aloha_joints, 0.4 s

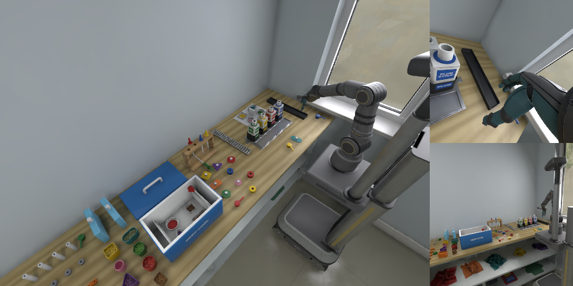R joints 15 5 -8 121 -44 27 78, 441 -209 163, 12 4 -99, 45 -89 2, 64, tips 13 1 105, 20 77 105, 6 77 105. Torso joints 581. Base. Camera 17 953 1059, 51 -44 -74, -71 -71 -6
[0.266, 0.080, -0.139, 2.117, -0.769, 0.467, 1.354, 0.79, 0.013, 0.001, 0.105, 0.020, 0.077, 0.105, 0.006, 0.077, 0.105, 0.581, 0.000, 0.000, 0.000]

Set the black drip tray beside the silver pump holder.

[0.280, 0.587, -0.160, 1.554, -0.739, 0.719, 1.525, 0.79, 0.013, 0.001, 0.105, 0.020, 0.077, 0.105, 0.006, 0.078, 0.105, 0.581, 0.000, 0.000, 0.000]
